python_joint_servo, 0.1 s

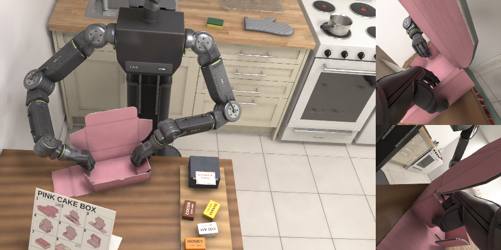R joints 30 51 -43 84 113 -72 -107, 453 -218 859, 16 34 -93, -33 90 27, 0, tips 13 33 103, 18 42 105, 3 43 105, -10 38 102, -23 40 92. L joints 31 30 -59 111 50 -61 -11, 403 -10 859, 1 -5 -100, -31 95 -5, 36, tips 13 -17 104, 17 -65 105, 3 -66 105, -11 -64 102, -23 -61 92. Torso joints 771. Base. Camera 1424 27 2148, -69 9 -72, 2 99 10
right.servo_j([0.522, 0.897, -0.755, 1.467, 1.979, -1.260, -1.866])
right.gripper.move(0.000)
right.move_thumb(0.013, 0.033, 0.103)
right.move_index(0.018, 0.042, 0.105)
right.move_middle(0.003, 0.043, 0.105)
right.move_ring(-0.010, 0.038, 0.102)
right.move_little(-0.023, 0.040, 0.092)
left.servo_j([0.547, 0.525, -1.024, 1.936, 0.874, -1.061, -0.200])
left.gripper.move(0.036)
left.move_thumb(0.013, -0.017, 0.104)
left.move_index(0.017, -0.065, 0.105)
left.move_middle(0.003, -0.066, 0.105)
left.move_ring(-0.011, -0.064, 0.102)
left.move_little(-0.023, -0.061, 0.092)
torso.move(0.771)
base.move(0.000, 0.000, 0.000)

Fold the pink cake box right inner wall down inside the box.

right.servo_j([0.520, 0.893, -0.754, 1.456, 1.984, -1.264, -1.878])
right.move_thumb(0.017, 0.064, 0.085)
right.move_index(0.015, 0.015, 0.089)
right.move_middle(0.004, 0.031, 0.098)
right.move_ring(-0.011, 0.038, 0.103)
left.servo_j([0.566, 0.508, -1.041, 1.923, 0.853, -1.111, -0.181])
left.gripper.move(0.018)
left.move_thumb(0.014, -0.025, 0.103)
left.move_index(0.017, -0.060, 0.105)
left.move_middle(0.003, -0.064, 0.105)
left.move_ring(-0.011, -0.062, 0.102)
left.move_little(-0.023, -0.062, 0.092)
